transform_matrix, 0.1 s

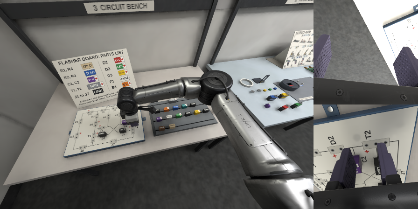R 525 -40 70, 1 0 -100, -98 22 -1, 34. L 526 453 264, 0 0 -100, 64 -77 0, 94. Base. Head -25 52. Camera 228 -32 555, 56 -26 -79, -42 -91 0
right matrix: -0.220 -0.976 0.006 0.525 -0.976 0.220 0.002 -0.040 -0.004 -0.005 -1.000 0.070; gripper: 0.034
left matrix: 0.768 0.641 0.005 0.526 0.641 -0.768 0.001 0.453 0.004 0.002 -1.000 0.264; gripper: 0.094
base: 0.000 0.000 0.000
head: -0.435 0.905

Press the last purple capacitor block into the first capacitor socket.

right matrix: -0.220 -0.975 0.000 0.515 -0.975 0.220 0.001 -0.111 -0.001 0.000 -1.000 0.069
left matrix: 0.768 0.641 0.004 0.526 0.641 -0.768 0.002 0.452 0.004 0.001 -1.000 0.264
